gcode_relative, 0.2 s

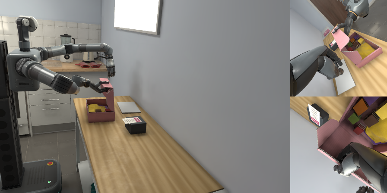R 582 -150 1055, 92 -5 38, 38 -3 -93, 9, tips 17 34 123, 25 59 124, 6 60 124, -13 57 121. L 648 90 1066, 10 -1 -99, 5 100 0, 8, tips 17 -34 123, 25 -59 125, 6 -59 124, -14 -60 121. Base. Camera 254 -1598 1478, 38 87 -32, 92 -37 9

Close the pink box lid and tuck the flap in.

T1 G91 G1 X2.6 Y-0.4 Z-2.8 A-0.5 B-6.6 C-0.3 S0.0
T1 M100 (thumb) 0.0 1.4 -0.6
T1 M100 (index) 0.0 -1.8 0.1
T1 M100 (middle) 0.0 -1.5 0.3
T2 G91 G1 X0.0 Y0.0 Z0.0 A0.0 B0.0 C0.0 S8.5
